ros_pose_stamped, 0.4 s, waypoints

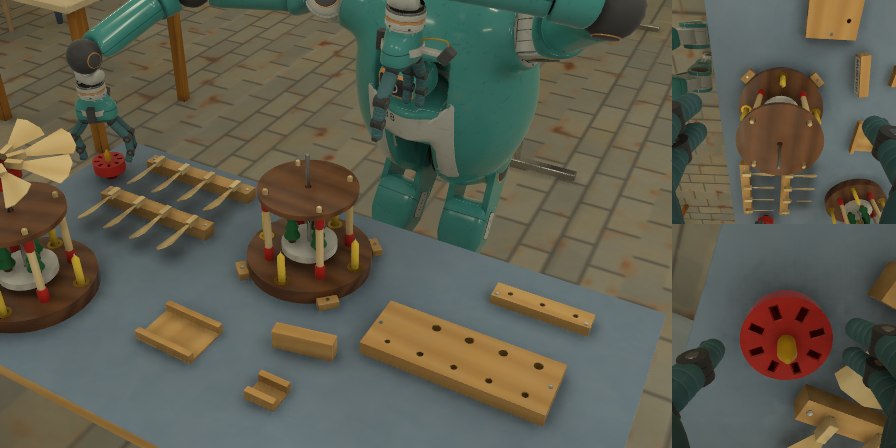R 439 -601 820, -2 1 -100, -53 85 2, 87, tips 0 -52 146, 12 51 147, -12 51 147. L 449 128 1132, 0 -4 -100, 100 5 0, 115, tips 0 67 146, 12 -66 147, -12 -65 147. Base. Camera 1420 624 1709, -68 -43 -59, -53 85 0
right_pose: {position: {x: 0.4389, y: -0.6010, z: 0.8202}, orientation: {x: 0.276, y: -0.961, z: -0.007, w: 0.008}}
right_gripper: {position: 0.0868}
right_thumb: {thumb_x: 0.0000, thumb_y: -0.0525, thumb_z: 0.1458}
right_index: {index_x: 0.0115, index_y: 0.0514, index_z: 0.1468}
right_middle: {middle_x: -0.0115, middle_y: 0.0514, middle_z: 0.1470}
left_pose: {position: {x: 0.4487, y: 0.1284, z: 1.1324}, orientation: {x: 0.690, y: 0.724, z: -0.015, w: 0.015}}
left_gripper: {position: 0.1153}
left_thumb: {thumb_x: 0.0000, thumb_y: 0.0669, thumb_z: 0.1456}
left_index: {index_x: 0.0115, index_y: -0.0658, index_z: 0.1468}
left_middle: {middle_x: -0.0115, middle_y: -0.0654, middle_z: 0.1466}
base: {forward: 0.0000, left: 0.0000, turn_left: 0.000}

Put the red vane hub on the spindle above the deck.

right_pose: {position: {x: 0.4391, y: -0.6009, z: 0.7997}, orientation: {x: 0.275, y: -0.961, z: -0.008, w: 0.000}}
right_thumb: {thumb_x: 0.0000, thumb_y: -0.0527, thumb_z: 0.1458}
right_index: {index_x: 0.0115, index_y: 0.0518, index_z: 0.1468}
right_middle: {middle_x: -0.0115, middle_y: 0.0517, middle_z: 0.1470}
left_pose: {position: {x: 0.4485, y: 0.1286, z: 1.1325}, orientation: {x: 0.693, y: 0.720, z: -0.013, w: 0.016}}
left_gripper: {position: 0.1149}
left_thumb: {thumb_x: 0.0000, thumb_y: 0.0668, thumb_z: 0.1456}
left_middle: {middle_x: -0.0115, middle_y: -0.0657, middle_z: 0.1462}
base: {forward: 0.0007, left: 0.0000, turn_left: 0.000}
